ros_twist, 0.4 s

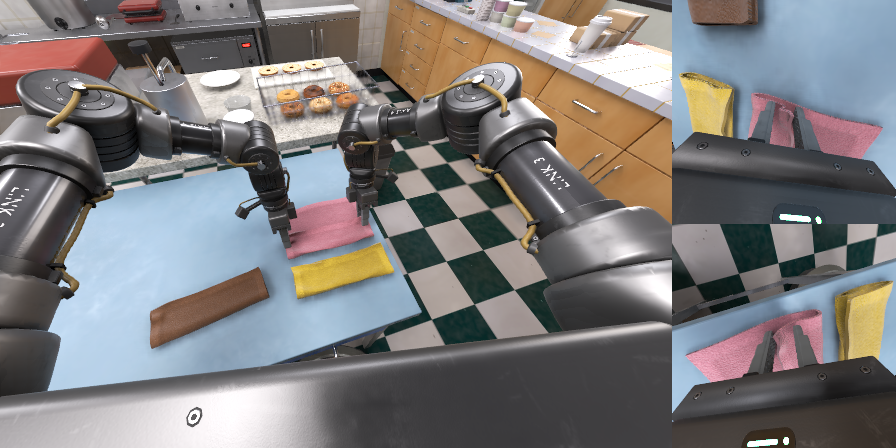R 534 -132 866, -28 -5 -96, -94 -18 29, 26. L 478 102 867, -28 -5 -96, 94 19 -29, 26. Base. Head -6 54. Camera 123 -7 1423, 58 -6 -81, -10 -100 0

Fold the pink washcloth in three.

right_twist: {linear: {x: 0.032, y: 0.009, z: 0.008}, angular: {x: 0.06, y: -0.28, z: 0.00}}
right_gripper: {position: 0.026}
left_twist: {linear: {x: 0.039, y: 0.008, z: 0.007}, angular: {x: 0.06, y: -0.28, z: 0.00}}
left_gripper: {position: 0.026}
cmd_vel: {linear: {x: 0.000, y: 0.000}, angular: {z: 0.000}}
head: {pan: 0.00, tilt: 0.00}
